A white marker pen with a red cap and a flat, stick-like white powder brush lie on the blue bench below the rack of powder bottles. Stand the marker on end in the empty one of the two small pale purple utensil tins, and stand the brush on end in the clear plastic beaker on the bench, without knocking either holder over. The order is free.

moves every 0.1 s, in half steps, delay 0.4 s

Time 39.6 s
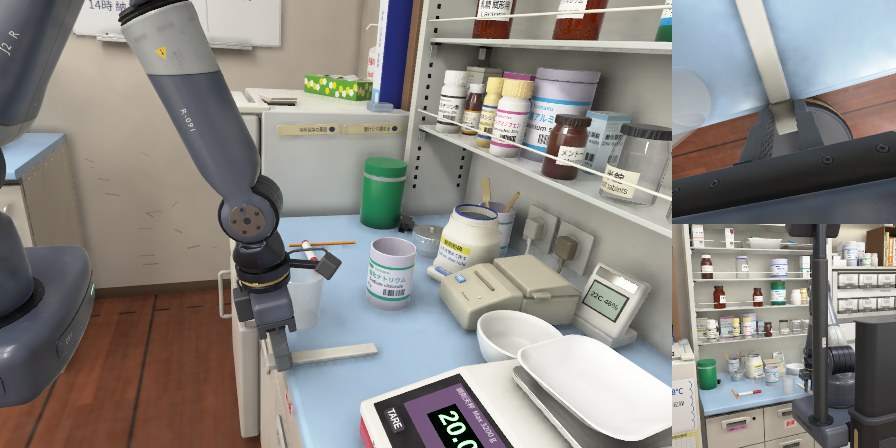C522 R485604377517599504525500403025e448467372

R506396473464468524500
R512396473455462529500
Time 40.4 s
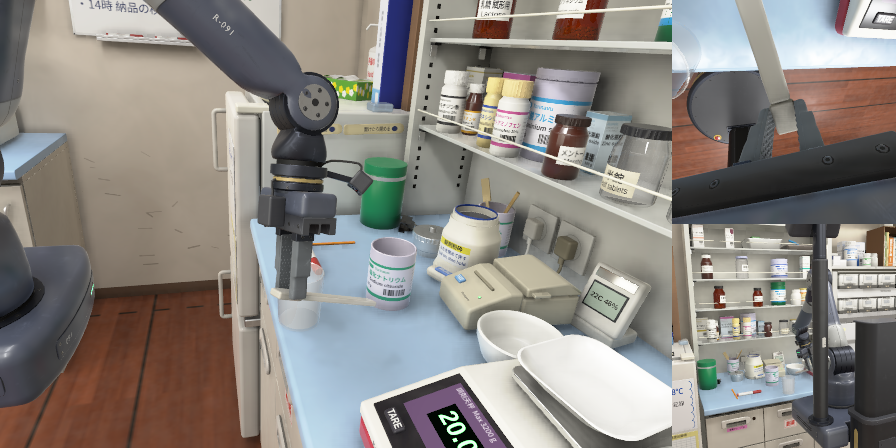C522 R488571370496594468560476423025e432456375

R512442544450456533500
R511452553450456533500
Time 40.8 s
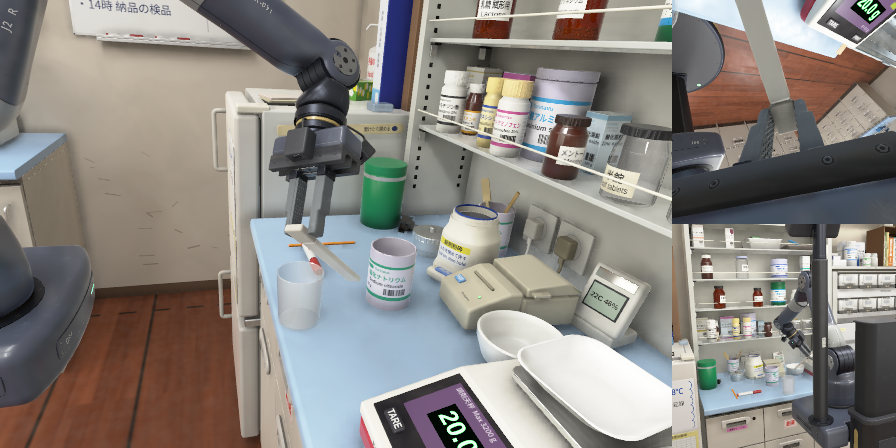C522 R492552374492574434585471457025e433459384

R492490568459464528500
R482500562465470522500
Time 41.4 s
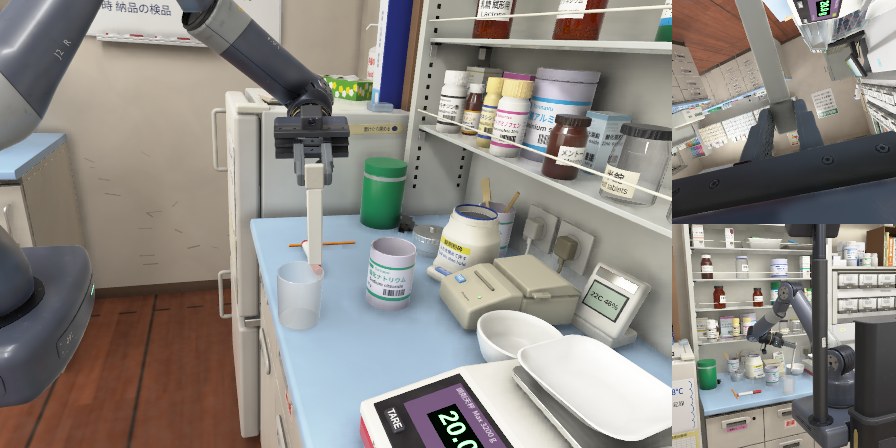C522 R493541394511531406599495510025e437469405

hold
hold
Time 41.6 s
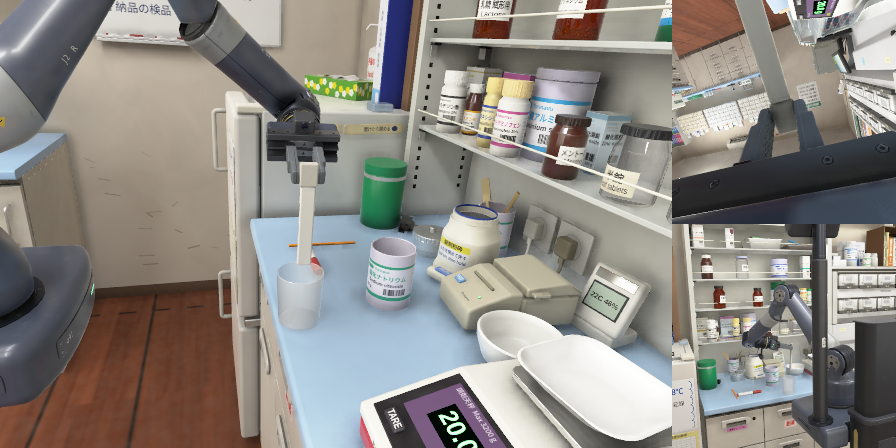C522 R491543398515525404599500516025e436472410

hold
hold
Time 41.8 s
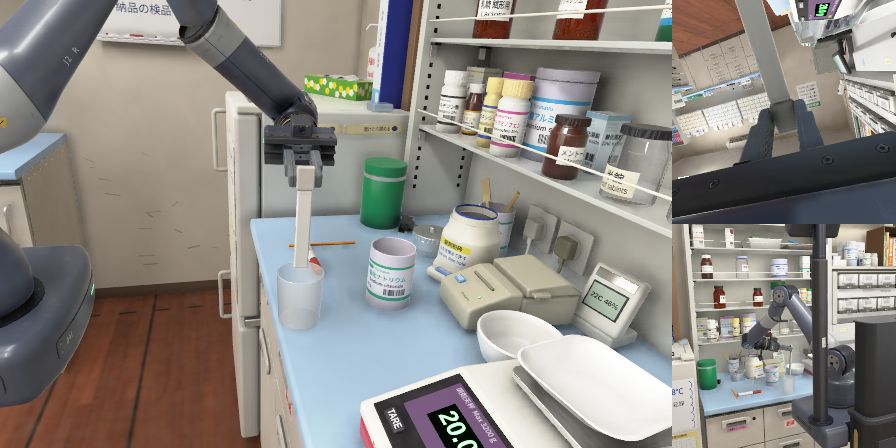C522 R490544399515525404599500515025e436473411

R499498496
R498498494
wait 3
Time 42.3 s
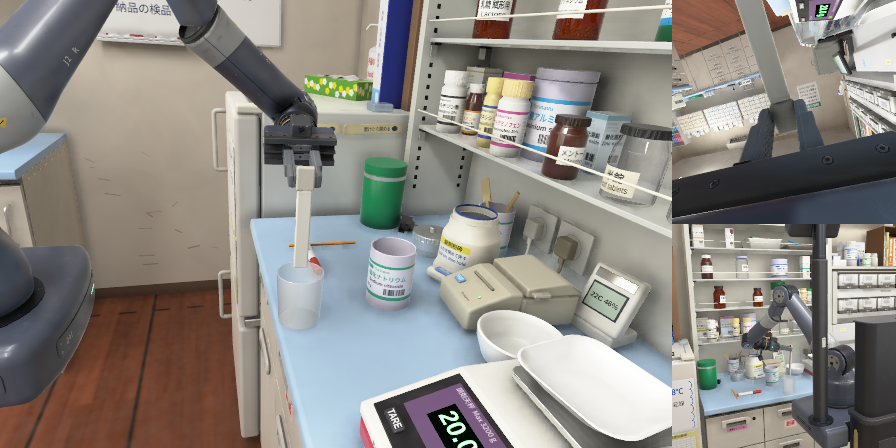C522 R490544399515526404599500515025e436473411

R499510496
R500524494
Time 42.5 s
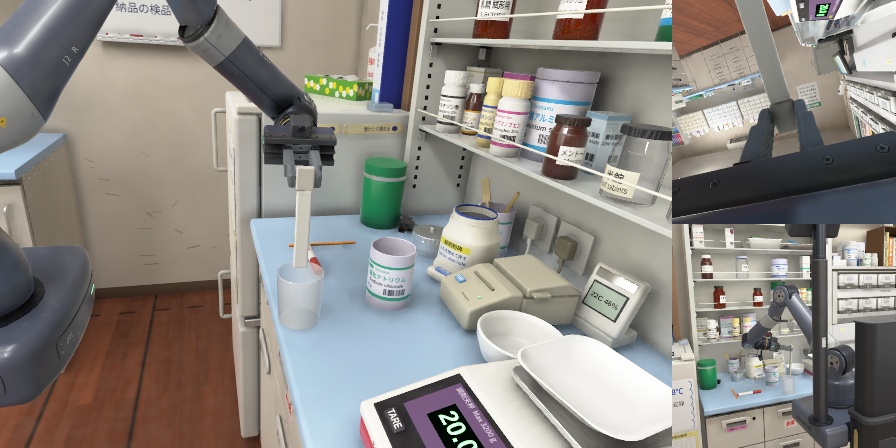C522 R490544399515526405599500515025e436473411

R499546492497500499500
R499562490
R501568489497498499500
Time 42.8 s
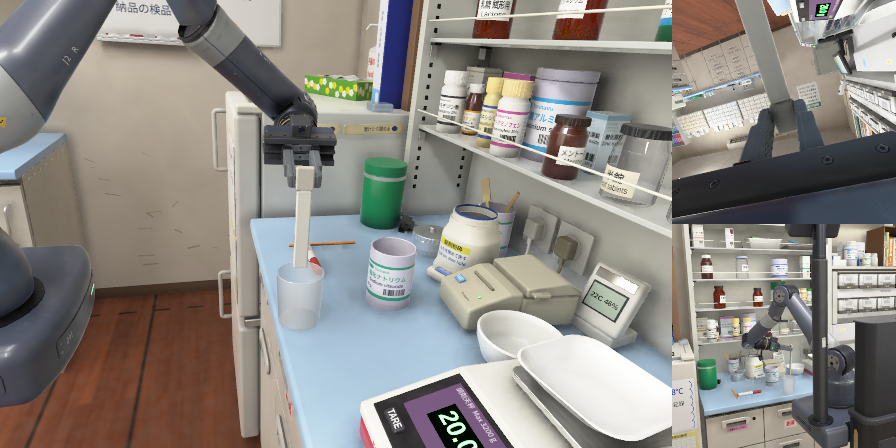C522 R490544398515526405599500515025e436473411

R501564489
R501554491
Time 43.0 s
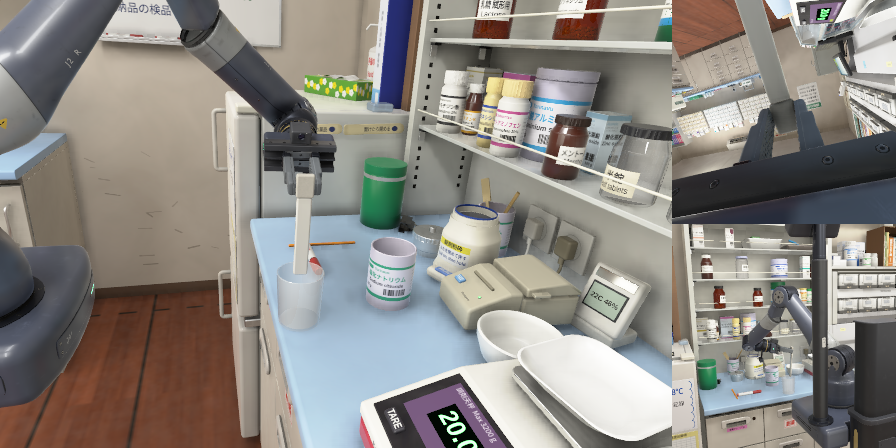C522 R490548398515525404599500515025e437474411

R500542494
R499528496
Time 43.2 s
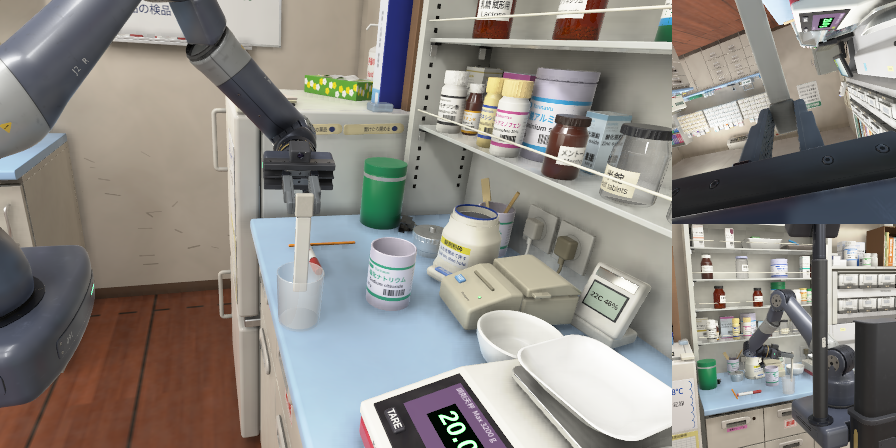C522 R490555397515524404599499515025e440478414

R499516498
hold
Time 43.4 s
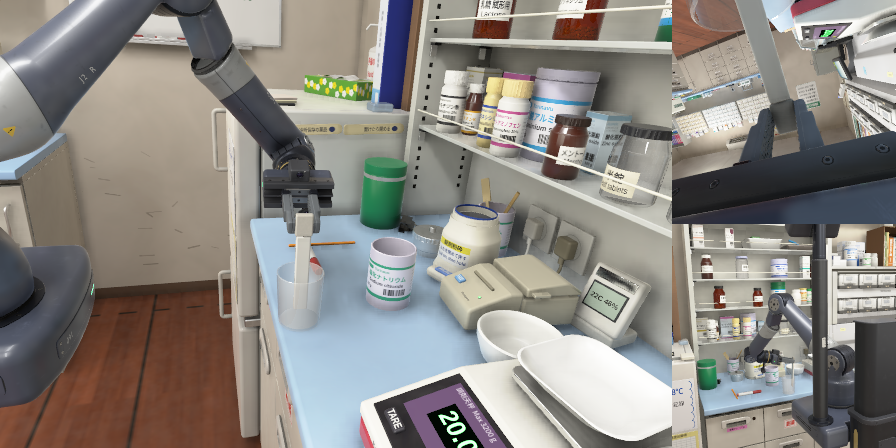C522 R491562396516523404599499516025e442482416

R499502496
hold
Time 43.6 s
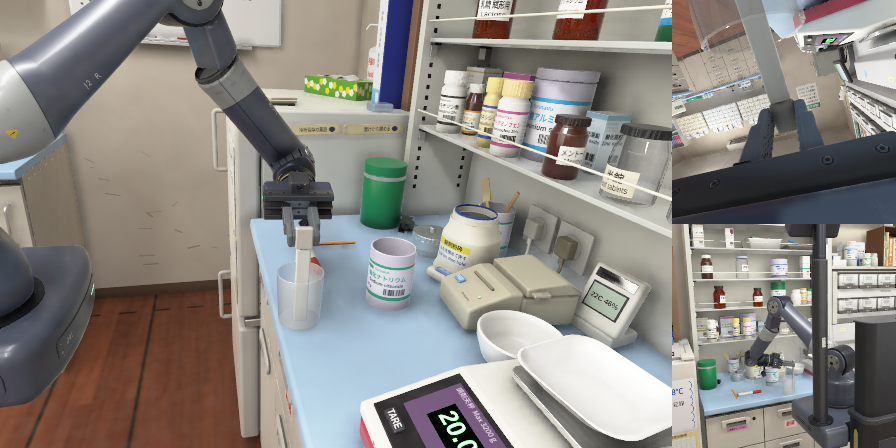C522 R491567396516524404599499516025e444485417

hold
R499498498500500500510
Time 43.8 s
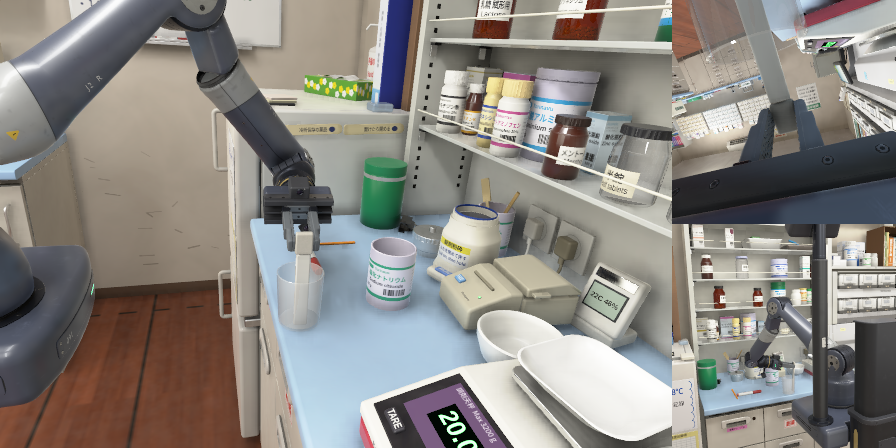C522 R491568396516524404599499516025e445486418

R499498498500500500509
hold
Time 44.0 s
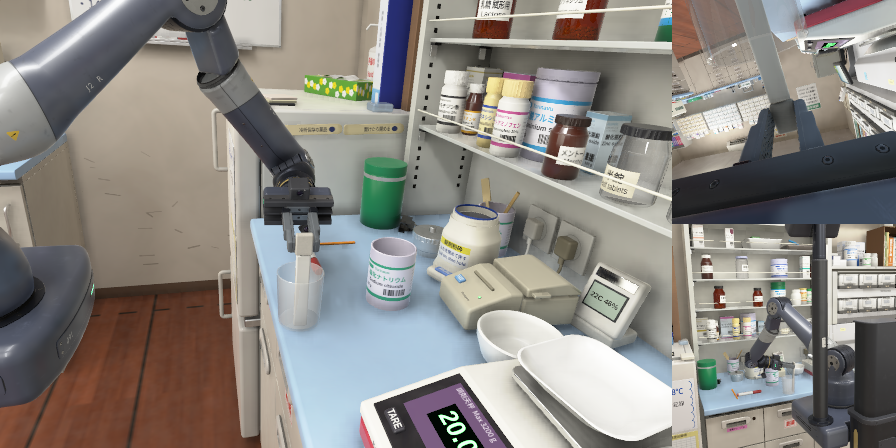C522 R491568396516524404599499516025e445486418

hold
R498496501502500499520
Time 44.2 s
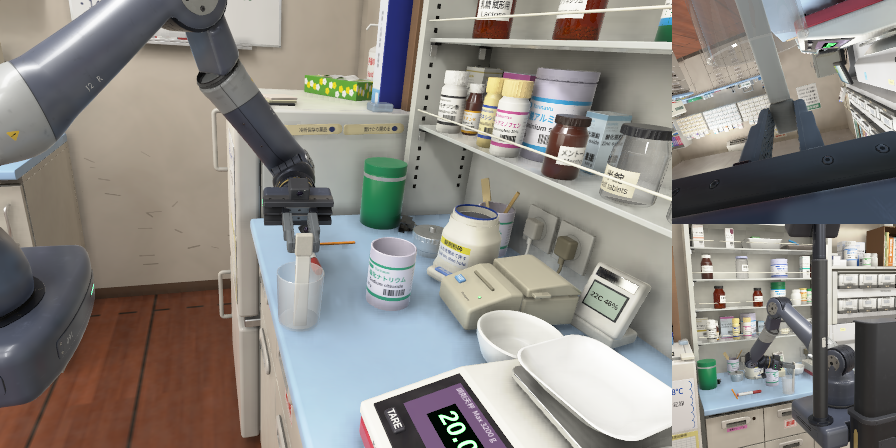C522 R491568396516524404599499516025e445486418

R497488509
R493478525
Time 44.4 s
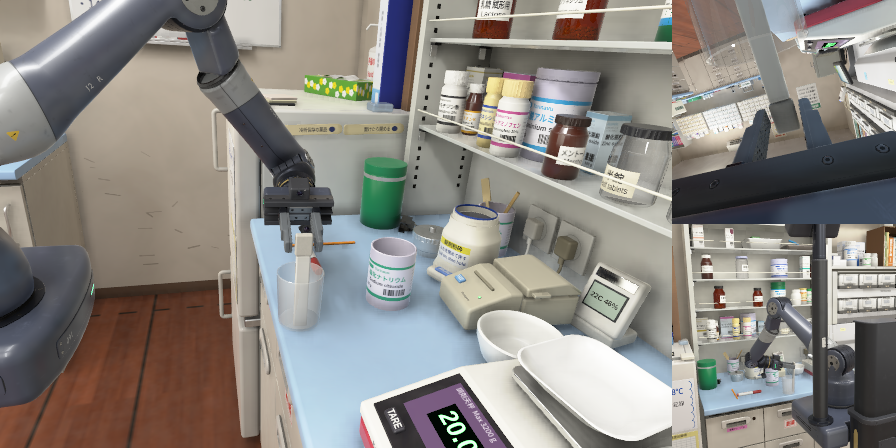C522 R491568396516524404599499516034e445486418

R493468549507500502500
R493462569518500503500
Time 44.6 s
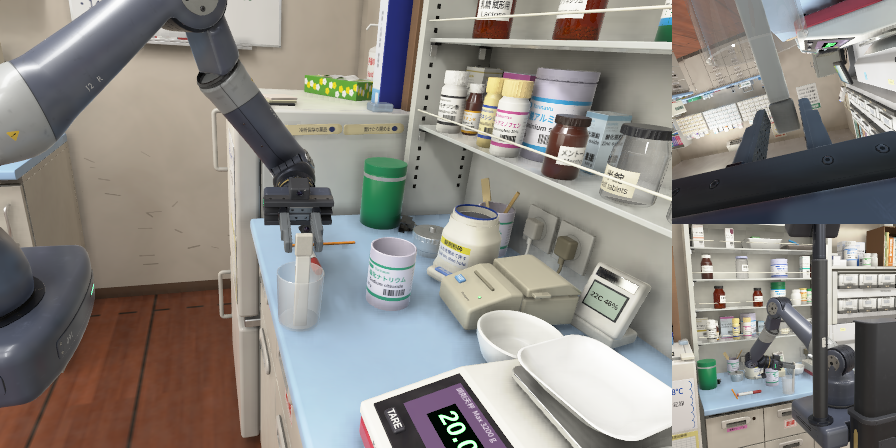C522 R491568396516524404599499516034e445486418

R497476577538498509500
R503500575557496513500
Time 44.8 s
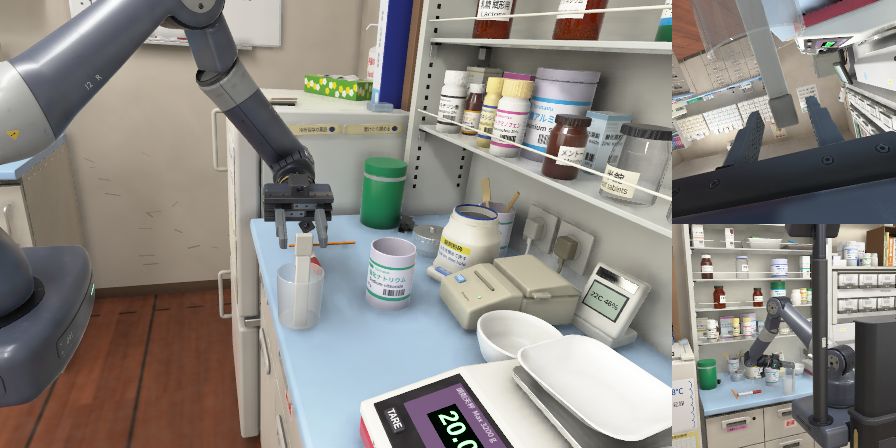C522 R491566398516524404599499516052e444486418

R507522569566496515500
R510534564568496514500
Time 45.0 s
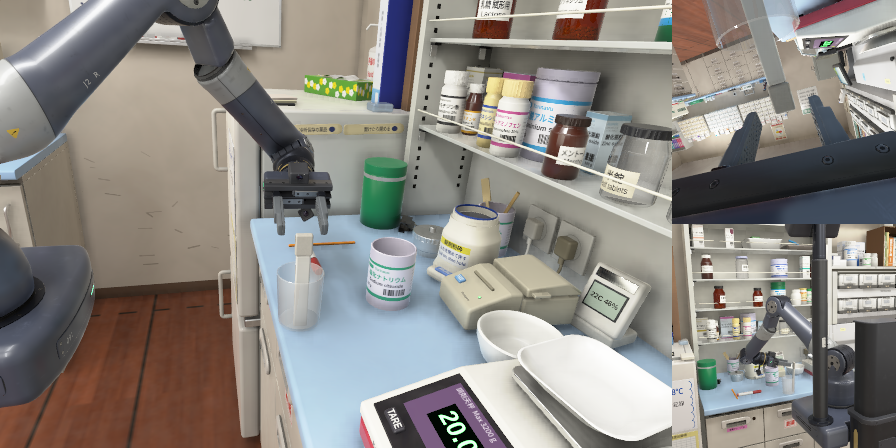C522 R490563404516528405599499516054e442484419

R513542559569498513500
R512548557569498513500
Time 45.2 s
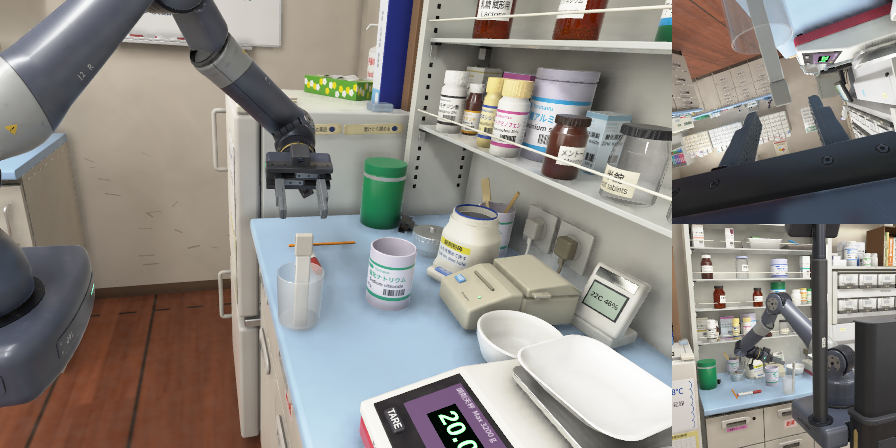C522 R490561413515544412599500517054e439481419

R511552553570496515500
R512552551568496514500
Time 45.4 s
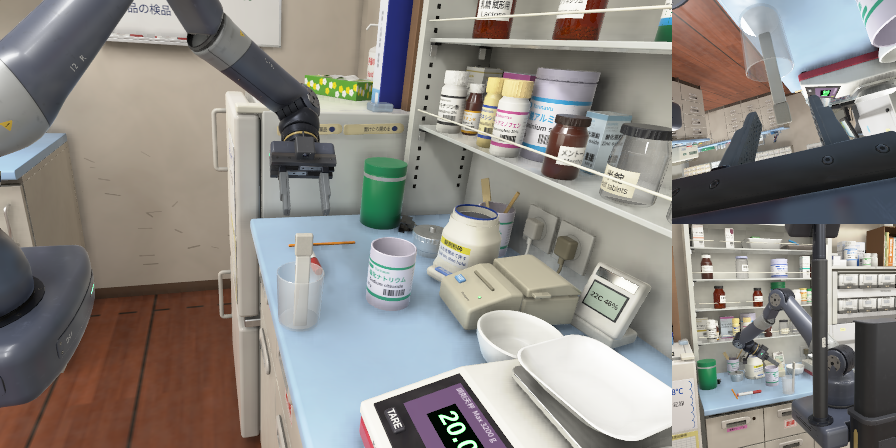C522 R491564421513565426598501519054e437477416

R510554545568496514500
R510556543568496514500
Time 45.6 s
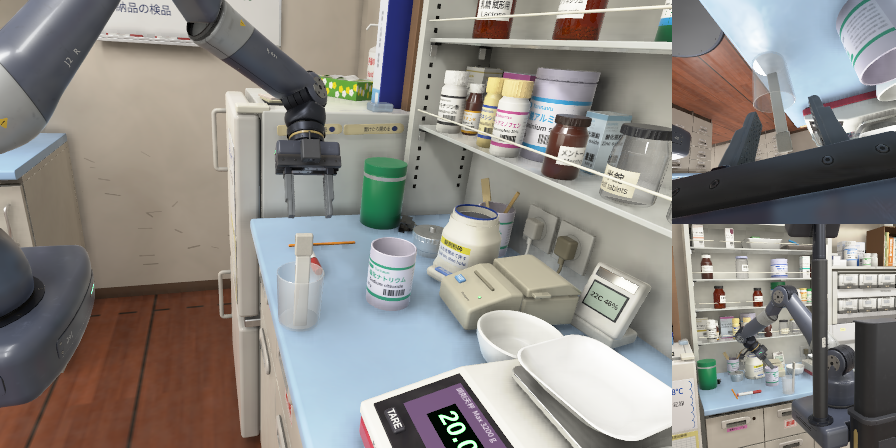C522 R492569427510583445598501520054e436473412

R509556535554498510500
R507558527540498508500
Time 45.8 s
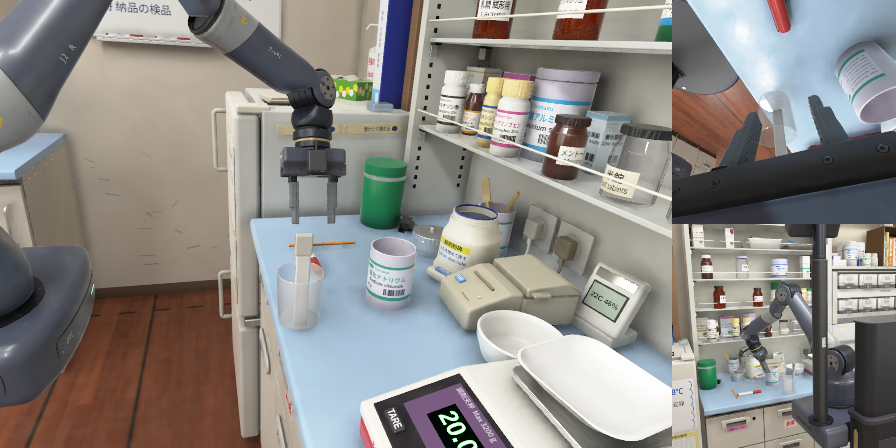C522 R494575433506594467598502522054e437471408

R501550516523498505500
R500534506
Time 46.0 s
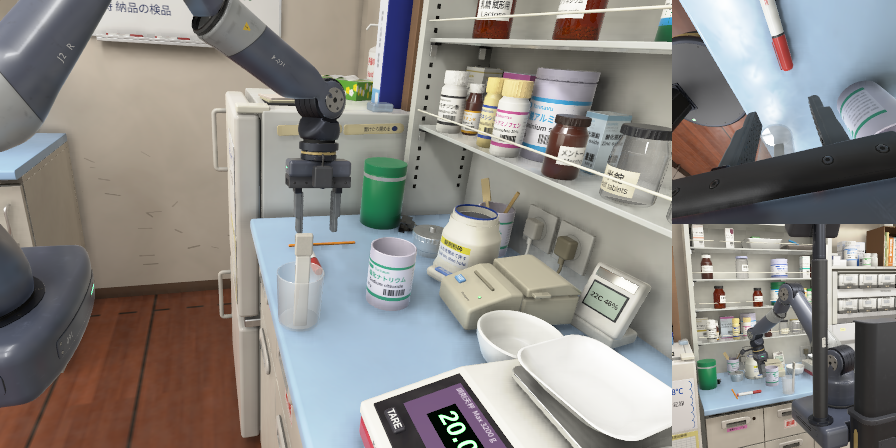C522 R495581439501600492597501524054e440471404

R499516503
hold
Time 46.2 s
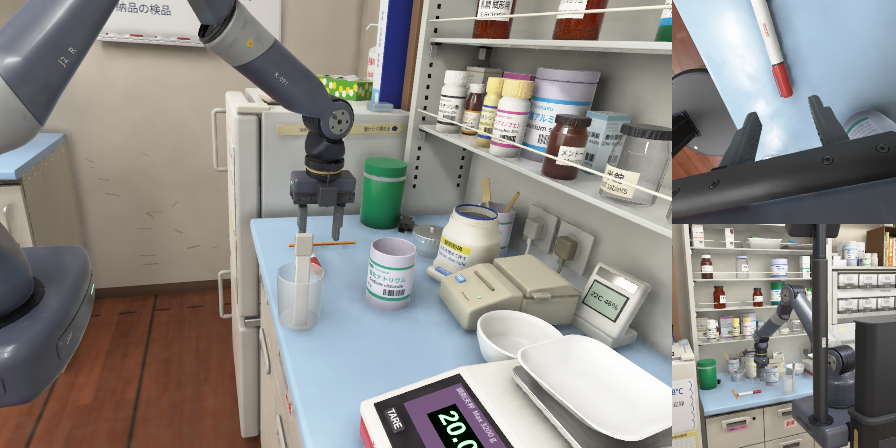C522 R496588443497599510597500525054e443473402

hold
hold
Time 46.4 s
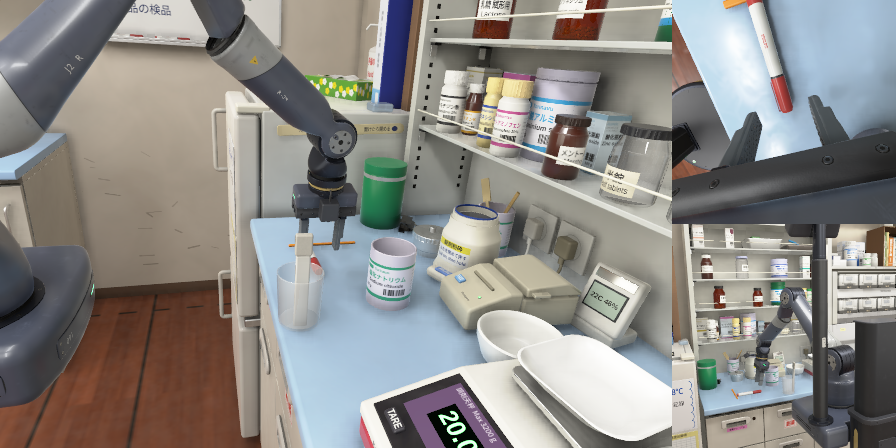C522 R496593444495598517597500526054e447476402

R497506497
R494516496
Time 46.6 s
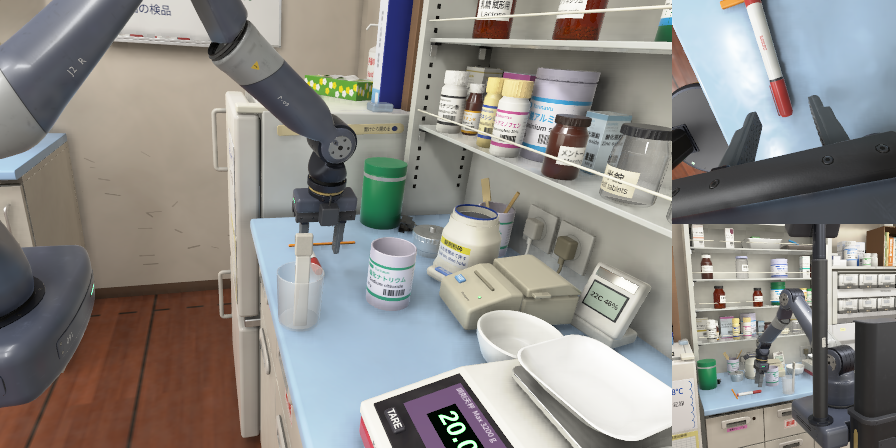C522 R496594445496598517597500526054e448477403

R495526497500502500500
R497532499
R498530501
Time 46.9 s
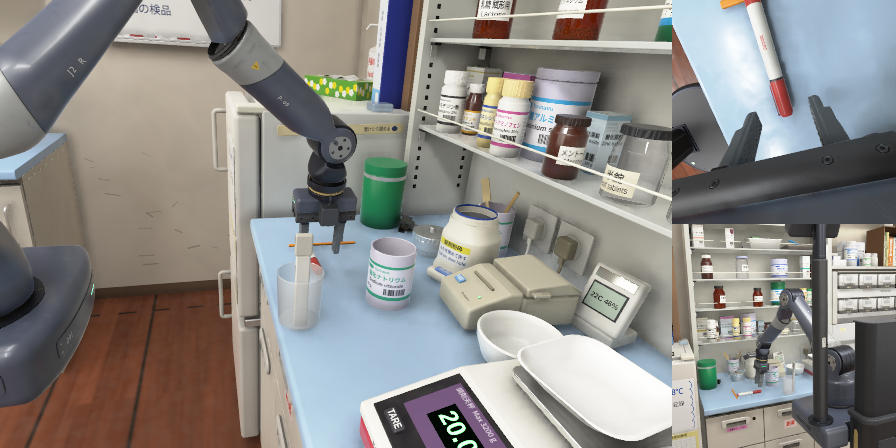C522 R496594445496598517597500525054e448477403

R498524501500500500460
R497516499500500500460
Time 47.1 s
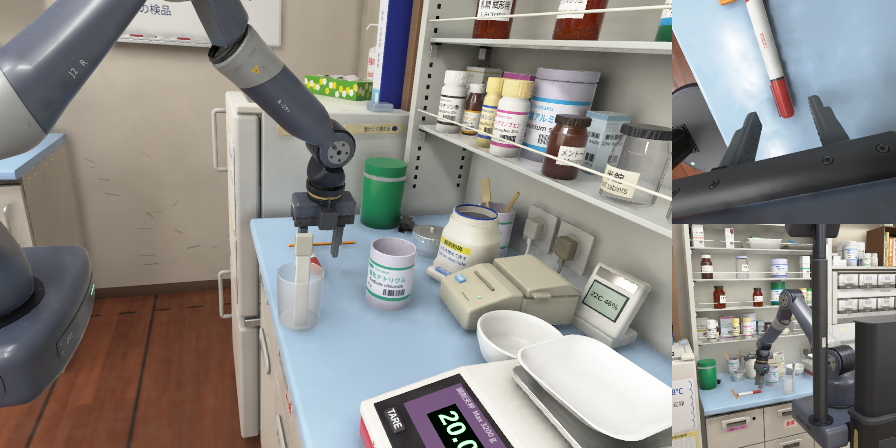C522 R496597444496598517597500525054e448478403

R499510498499500498460
R499504498499500498461
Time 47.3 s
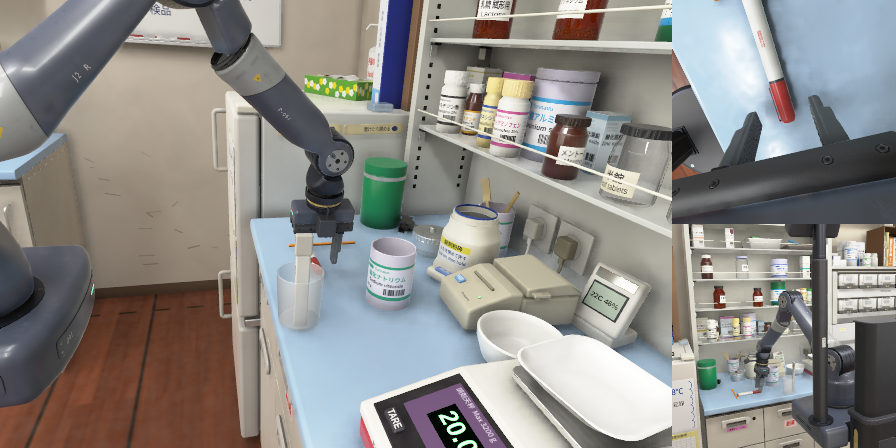C522 R496600444495599517597500525054e450480404

hold
hold
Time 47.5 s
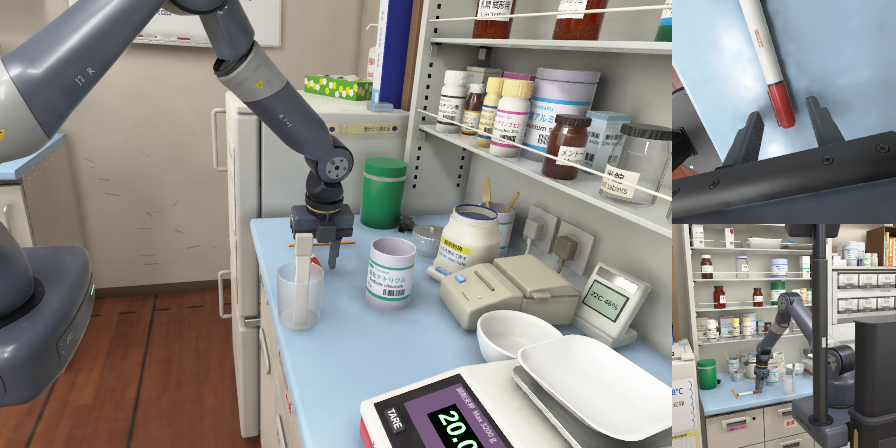C522 R495603445495599517597500525044e451481405

hold
hold
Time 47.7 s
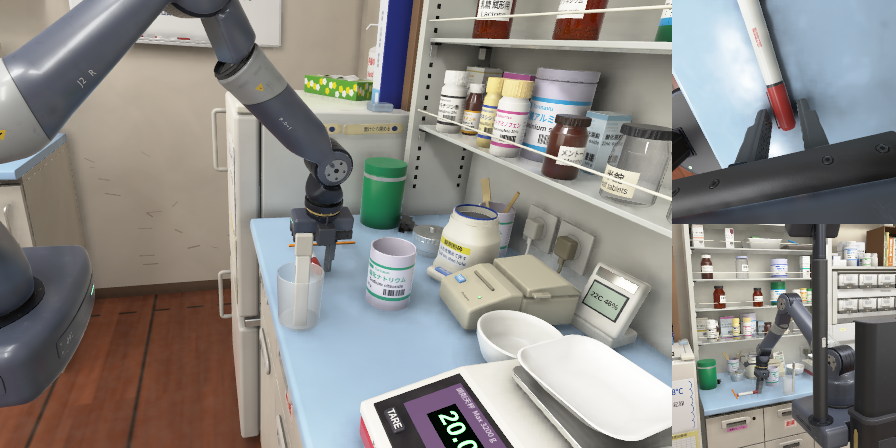C522 R496604445496599516597500525026e451482405

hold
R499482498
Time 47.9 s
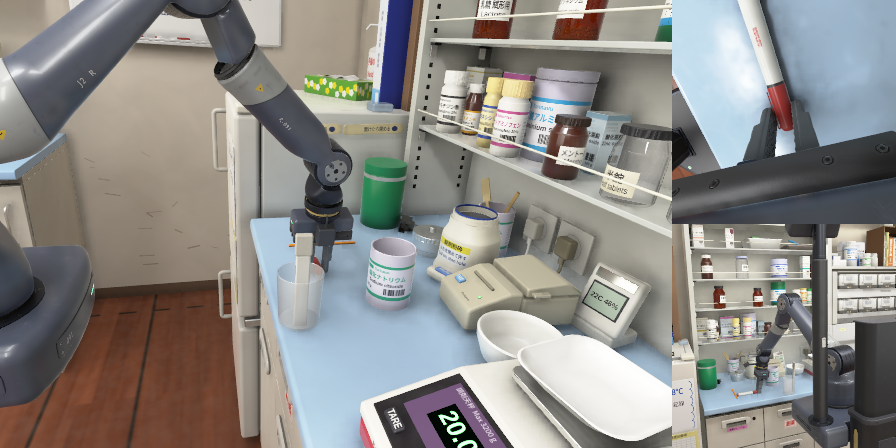C522 R496604445496599516597500525019e451482405

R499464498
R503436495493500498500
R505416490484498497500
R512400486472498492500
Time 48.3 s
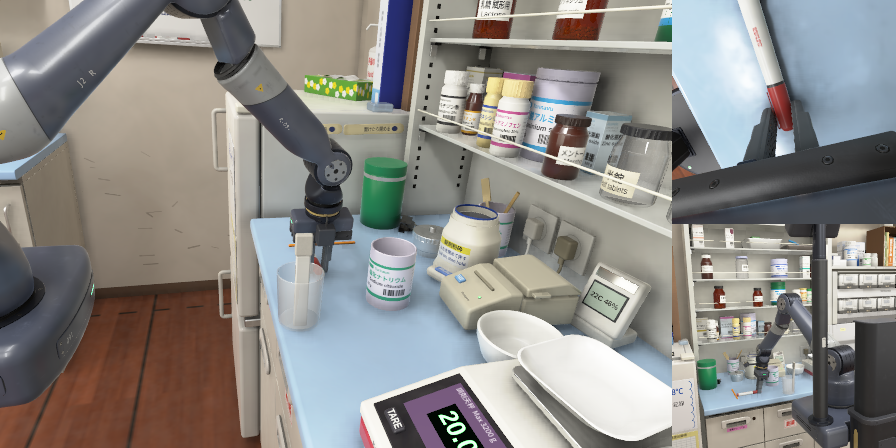C522 R495604445496599516597500525019e451482405

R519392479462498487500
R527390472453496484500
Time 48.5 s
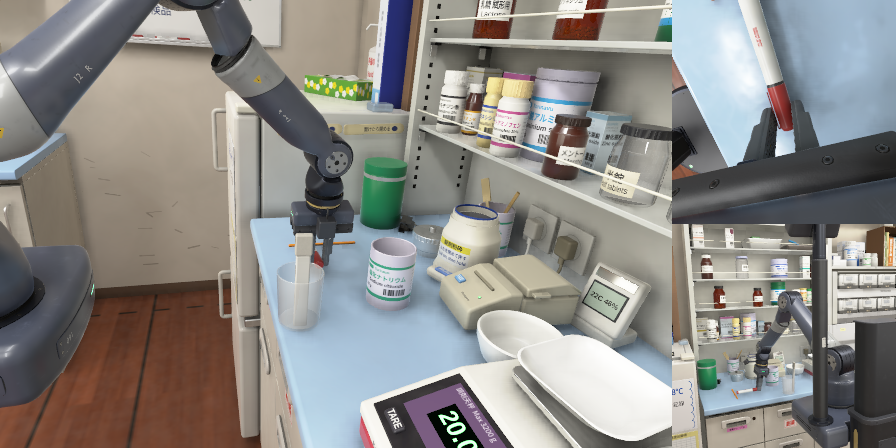C522 R496599444496599515597500525020e450480404

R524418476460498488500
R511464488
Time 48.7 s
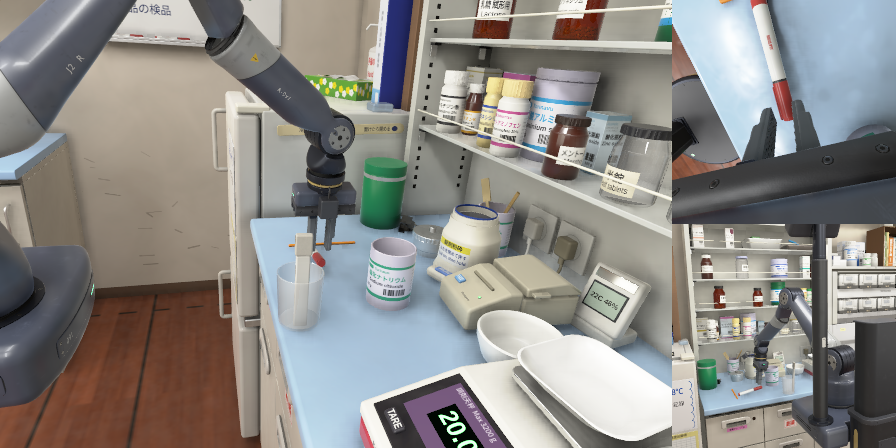C522 R497589443498600508597500526018e446476403

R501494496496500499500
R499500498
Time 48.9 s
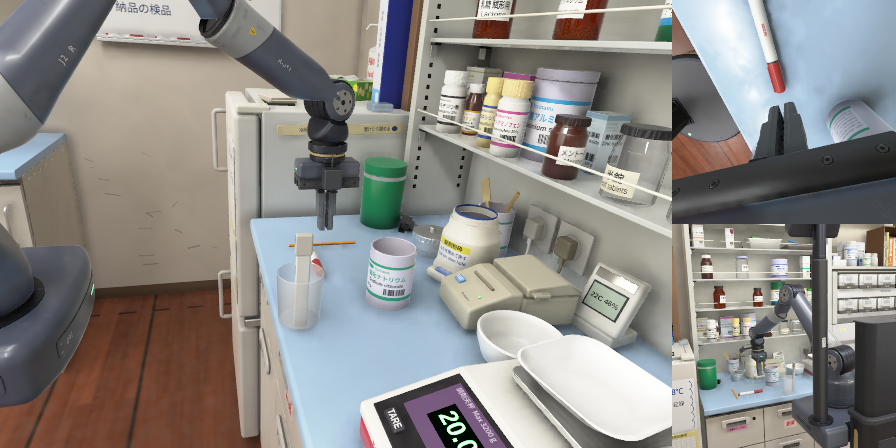C522 R499577441504600493596498527000e442472403

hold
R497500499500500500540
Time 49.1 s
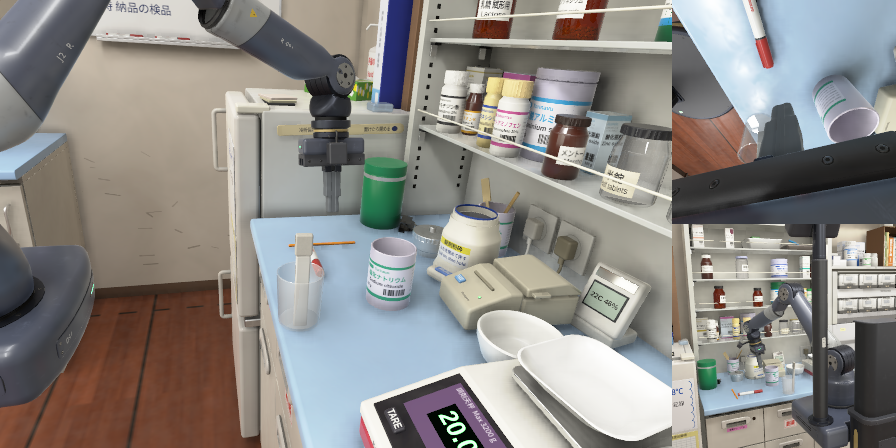C522 R501570439508598480596498527000e439471405

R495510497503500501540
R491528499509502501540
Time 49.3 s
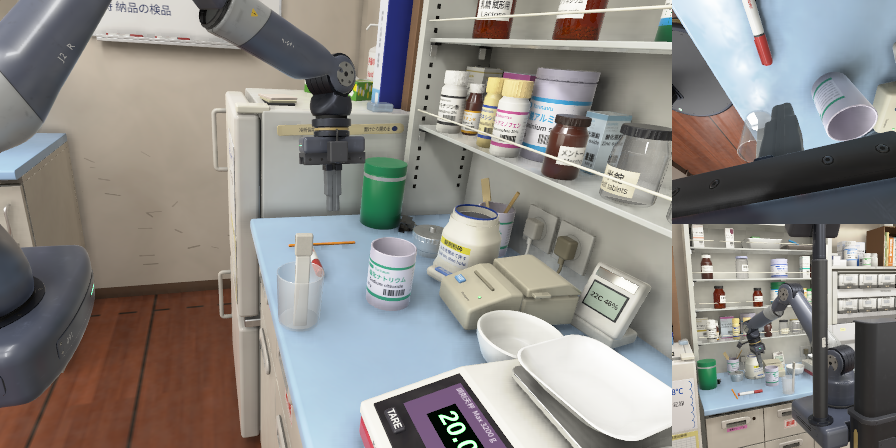C522 R502570439508598480596498527000e439471405

R484556503525504507540
R478578509540506514536
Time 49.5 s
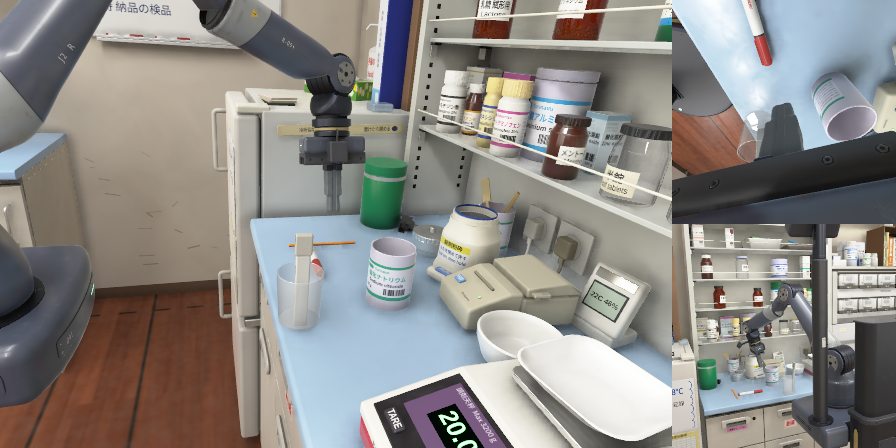C522 R502570439508598480596498527000e439471405

R480582511545506515500
R486574509540506512500
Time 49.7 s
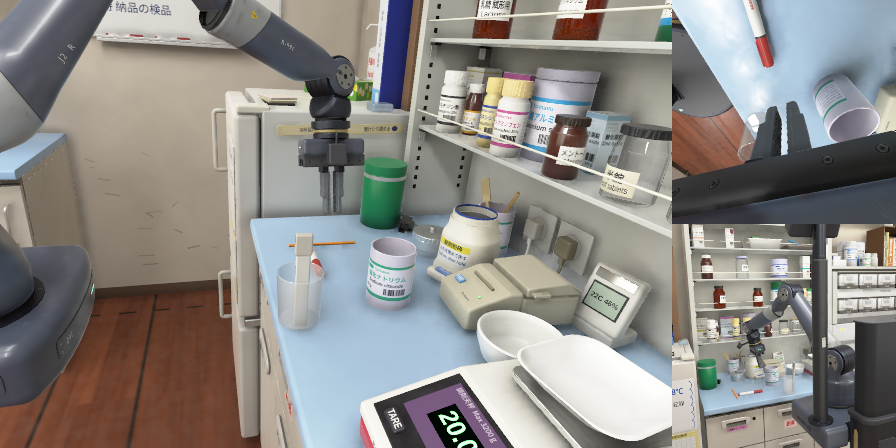C522 R501572439507598481596498527014e439471405

R491556505525504507500
R494534502511502503500
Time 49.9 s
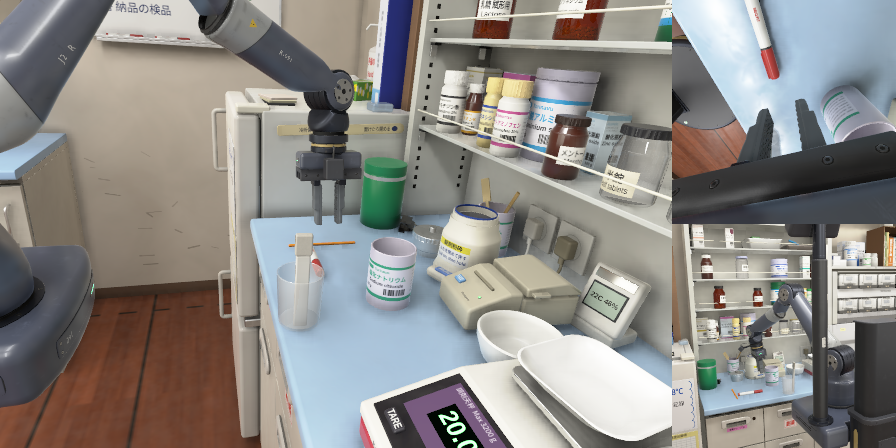C522 R499579440503600492597499525032e441472404

R496514501
hold
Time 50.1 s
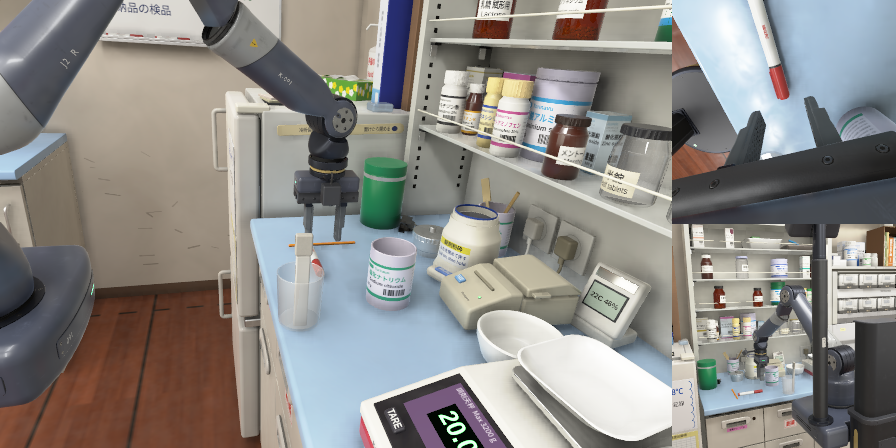C522 R497588442498600508597500523050e444473402

hold
hold
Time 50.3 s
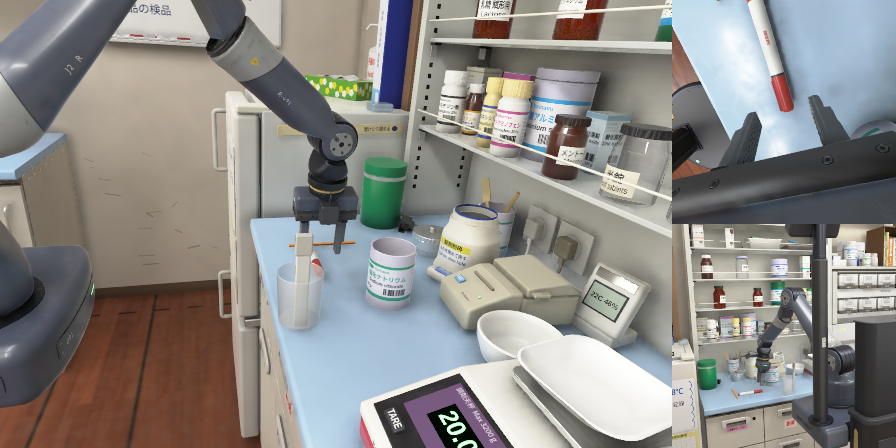C522 R497593442496599516598501522054e447476401

hold
hold
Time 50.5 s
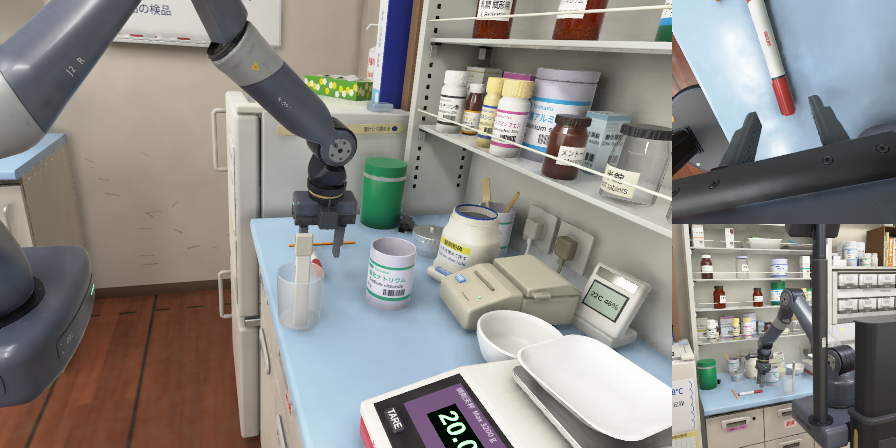C522 R496595442495599516598501522054e448477402

R500498500
hold
R497498499
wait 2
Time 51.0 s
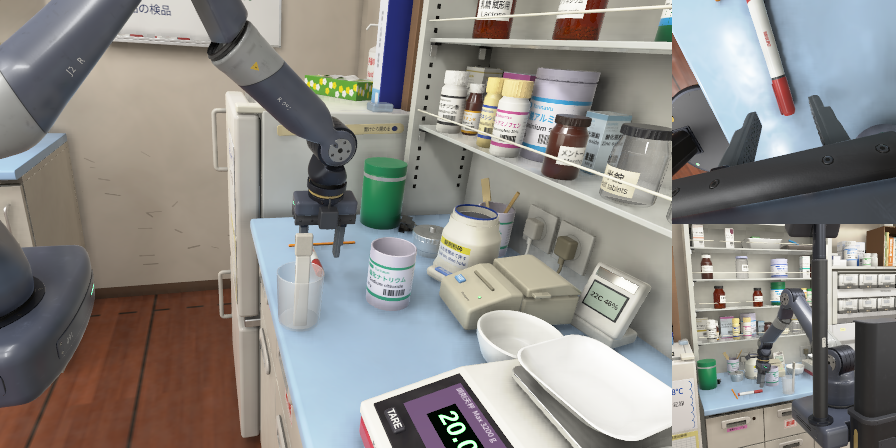C522 R496595442496599516598501522054e448477402

R499506498
R500514500
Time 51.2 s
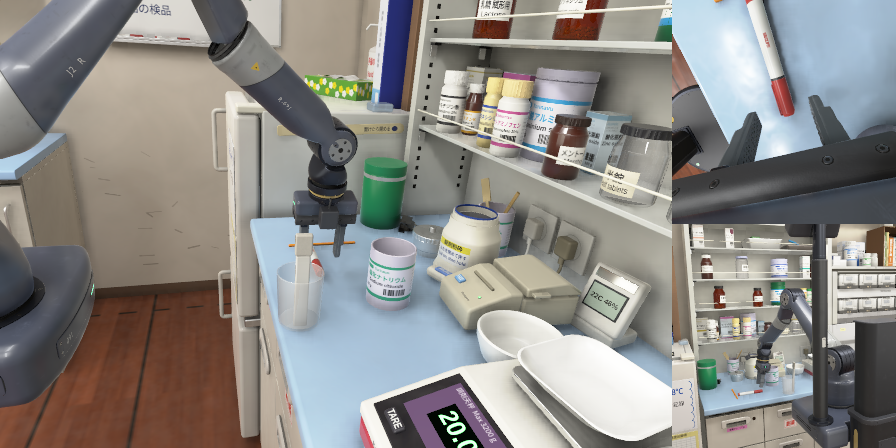C522 R496595443496599516598501522054e448477402

R500524500501500497500
R498532501
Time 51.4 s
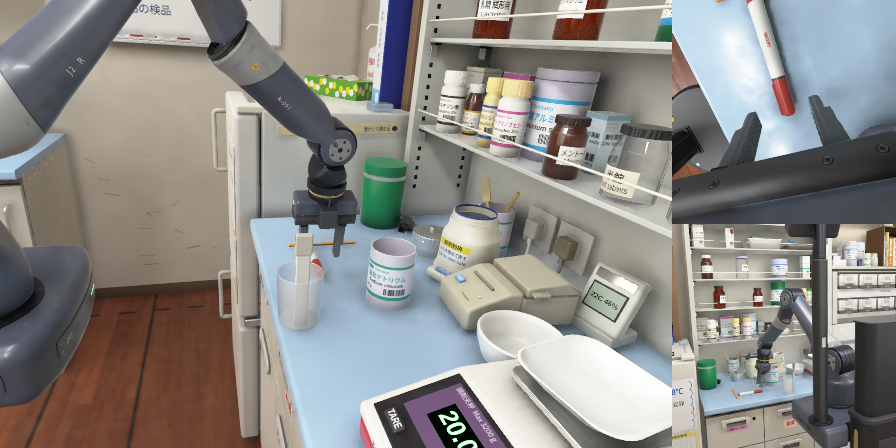C522 R496595443496599516598501522054e448477402

R498532501
R498524501500498500460
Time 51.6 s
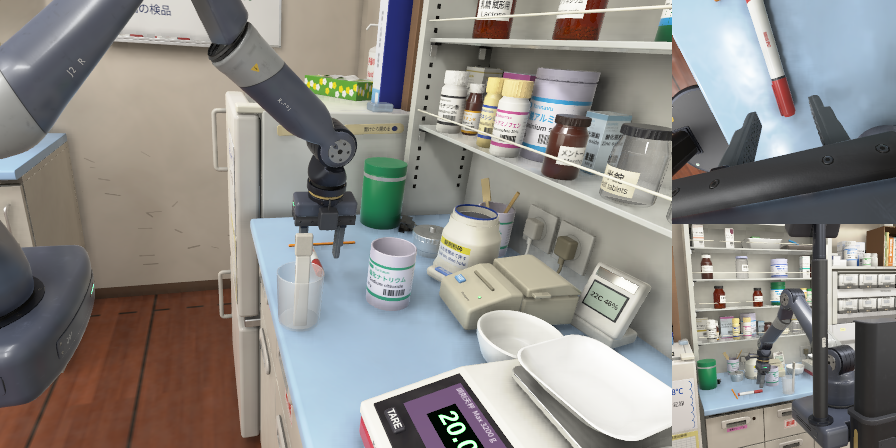C522 R496596443496599516598501522054e448477402

R497514499500498500460
R497508499500500500460
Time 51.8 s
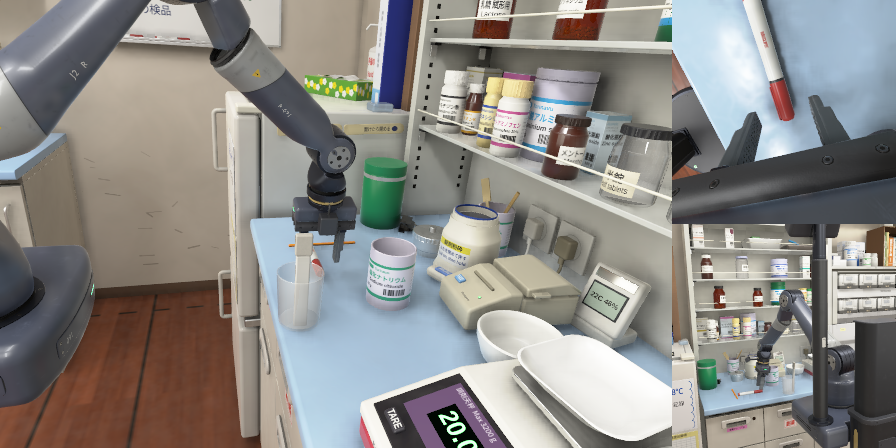C522 R496599443496599517598500522054e449478403

R499502498500500500460
R499500498
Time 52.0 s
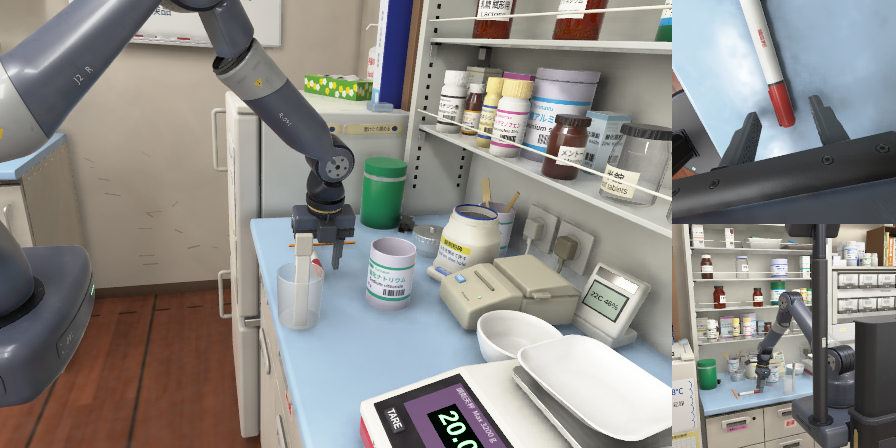C522 R496602443496599517598500522053e451481404

hold
hold
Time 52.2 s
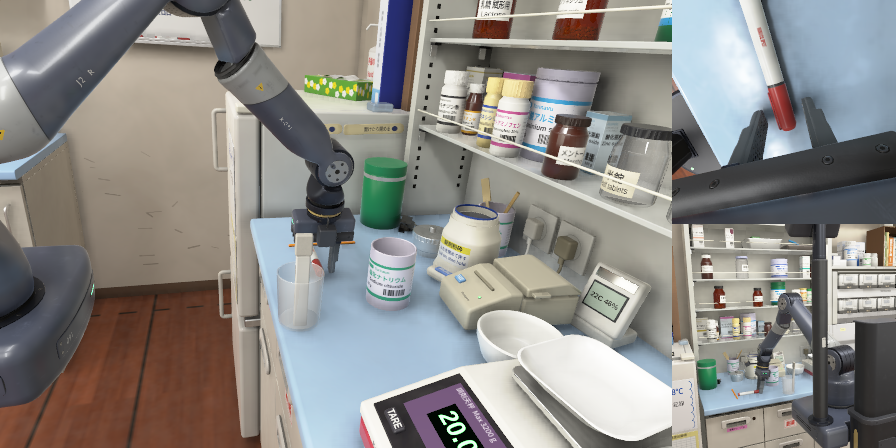C522 R496604443496599517597500522036e452482404

hold
hold
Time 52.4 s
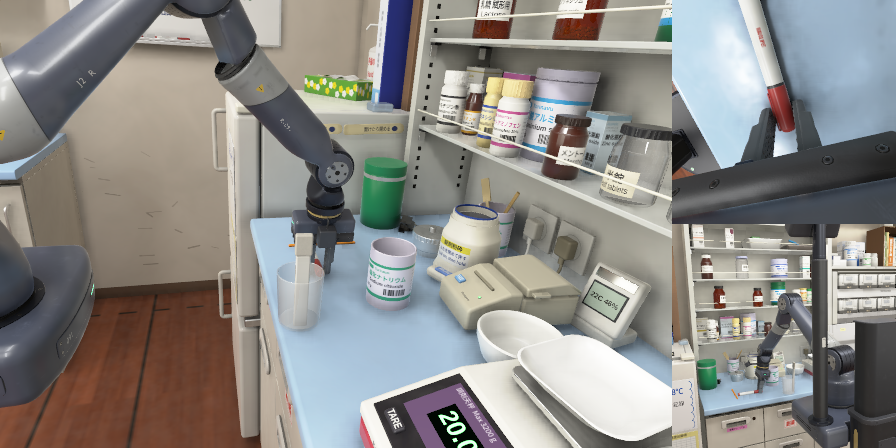C522 R496604443496599517597500522019e452482404

hold
R499484498
R499464498499500498500
R503436495492500496500
R506416492484500495500
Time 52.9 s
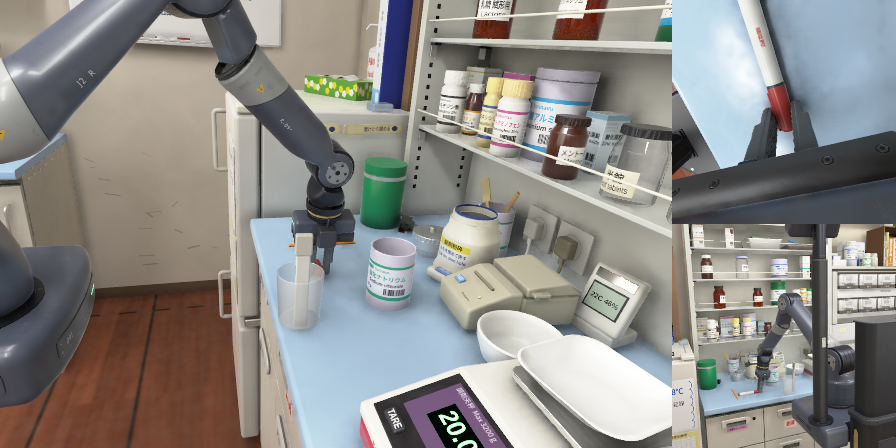C522 R496604443496599517597500522018e452482404

R511400488472498492500
R517392480461496489500
